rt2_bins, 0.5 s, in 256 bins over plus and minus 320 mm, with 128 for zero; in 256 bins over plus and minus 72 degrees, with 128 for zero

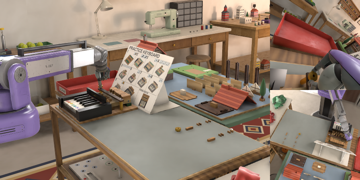R 597 477 96, -2 -1 -100, 44 90 -1, 2, tips 13 31 121, 18 64 123, 7 32 71, -8 28 65, -16 31 57. Base. Camera -86 -1384 714, 41 86 -31, 90 -44 -4

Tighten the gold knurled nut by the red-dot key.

0 128 128 128 127 128 27 255 129 128 128 128 128 128 128 128 127 128 128 128 128 128 128 128 128 128
